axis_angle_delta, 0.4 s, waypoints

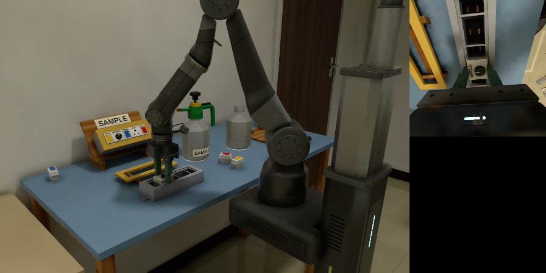R 386 207 58, 0 1 -100, -100 -1 0, 43. Base. Camera -470 839 548, 68 -66 -32, -69 -72 1

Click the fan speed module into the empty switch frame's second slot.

position: -0.1 0.0 0.0; rotation: -0.48 0.85 -0.20 0.1; gripper: 5.7
